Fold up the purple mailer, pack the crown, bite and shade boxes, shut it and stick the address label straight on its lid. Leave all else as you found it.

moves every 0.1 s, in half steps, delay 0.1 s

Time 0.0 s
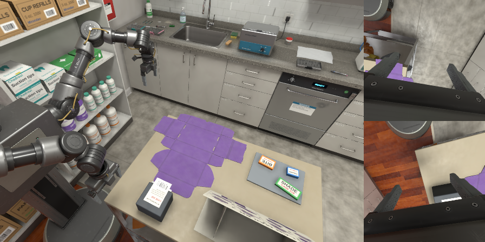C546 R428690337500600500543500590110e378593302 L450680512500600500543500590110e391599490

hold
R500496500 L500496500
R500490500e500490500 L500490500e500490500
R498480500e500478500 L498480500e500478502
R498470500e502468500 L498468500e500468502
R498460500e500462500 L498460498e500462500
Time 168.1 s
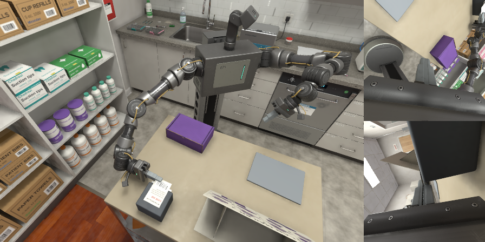C546 R478706354590505457495600502000e439677441 L604676421439579495422438493000e692623470

hold
hold
R500494500
R500470498
R500444500
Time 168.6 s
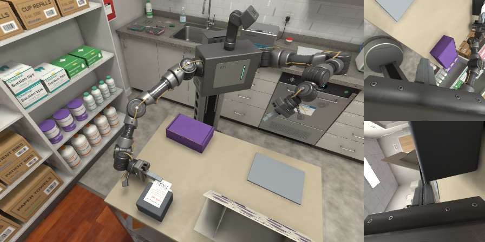C546 R478705354590505457495600502000e439677441 L604677421439579495422438493000e692623470

R503430506
R504430517
R510444539e448426555
R518464564e437442586
R525478585502502502500e432468610
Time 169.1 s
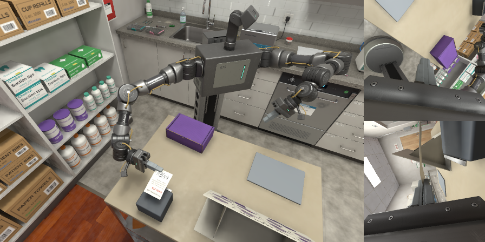C546 R480689359590505456495600502000e430659447 L604677421438579495422438493000e692623470

R530486596e442496615
R534492602e452516612
R534488600500500504500e463518603
R532490598
R530492598502500502500
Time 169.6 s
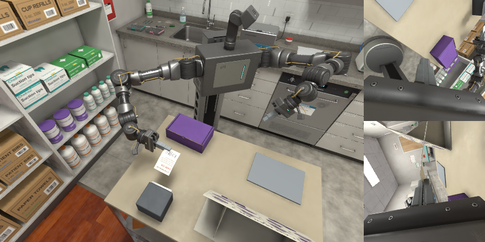C546 R489686384589507455494600503000e416657476 L604677421439579495422438493000e693623470

R530490598502500502500
R530490596502500502500
R530492596502500502500e495510584
R531492592500502502500e500510582
R520494560
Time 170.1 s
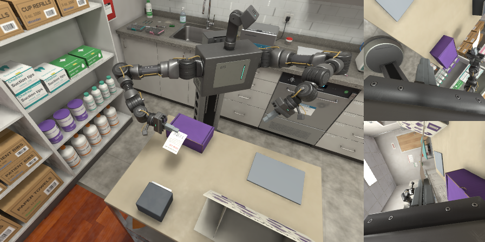C546 R497684410588509454492600504000e413660500 L604676421439579495422438493000e692623470

hold
R500500500502498500500
hold
hold
hold
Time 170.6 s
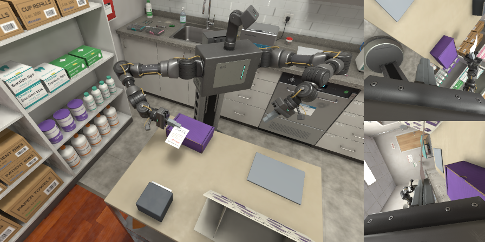C546 R499683415588510454491600505000e413661507 L604677421439579495422438493000e693623470

R502498500
B500500498
R502500498 L496500498 B500500496
R504500498500498500500 L494500497500502500500 B500500495
R506500499 L494500499 B500500493
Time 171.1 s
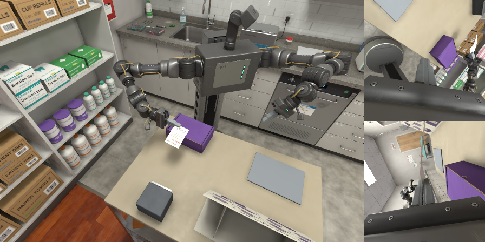C546 R498683416588510453491600505000e413661507 L603676420438579495422438493000e692623469

R506500497500498500500 L494500499 B500500492
R511500495 L494500497 B500500490
R513500491500498500500 L494500497500502500500 B500500489
R515500491500496500500 L496500498 B500500488
R517500490500496500500 L496500500 B500500487
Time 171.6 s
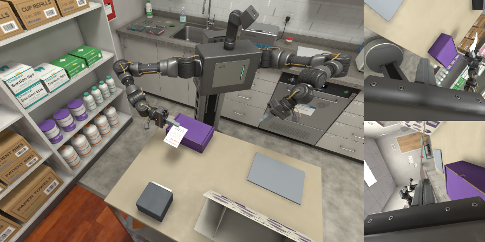C546 R497683417587510452491600505000e412660509 L597677419438579498421438497000e688623464

R521498490500494500500 L496500500 B500500485
R523498488500494500500 L494500499500502500500 B500500484
R524500486500494500500 L494500499 B500500483
R526502485500494500500 L496500500 B500500482
R528500485498494500500 L496500500 B500500480
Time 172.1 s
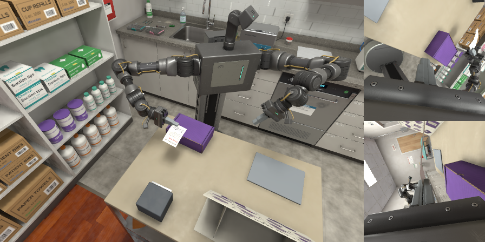C546 R496683417587510452492600505000e410659509 L589677417438579502421438503000e683623456

R530500485498494500500 L496500500500502500500 B500500480
R530500483500494500500 L496500500 B500500479
R532500481500492500500 B500500478
R534500481500492500500 L498498500 B500500477
R536500480500492500500 L496498500 B500500477
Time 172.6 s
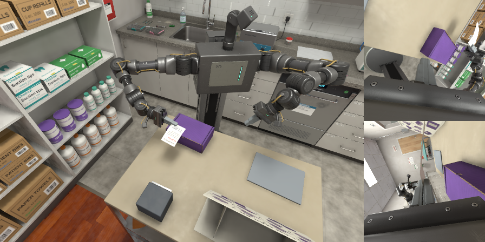C546 R494683418586509451492600504000e408657509 L578677415439579508422438510000e675623447

R538498478500492500500 B500500477
R538500478500490500500 B500500476
R538500478500490500500 L500500500 B500500476
R540500478500492500500 L498500500 B500500476
R540498478500492500500 L498500500500502500500 B500500476
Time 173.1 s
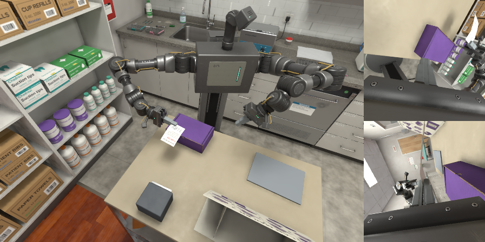C546 R494683418586509450492600505000e406655508 L567676414440579513423438516000e666623437

R540498478500490500500 B500500475
R538500478500490500500 B500500475
R540500478500490500500 B500500475
R540500478500490500500e512490441 B500500475
R541500476500492500500 B500500476
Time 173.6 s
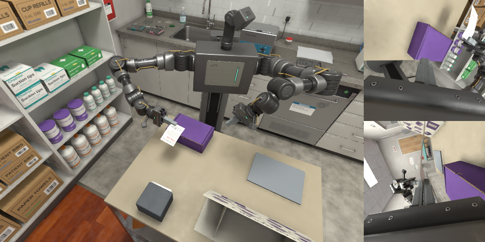C546 R494683419586509450492600505000e406654508 L555676415442579519425438524000e656623428

R541498476500492500500 B500500477
R543500476500490500500 L502500500 B500500477
R540500478500490500500 B500500477
R538500480500492500500 L502500500 B500500477
R536500480500492500500 L502500500500498500500 B500500479
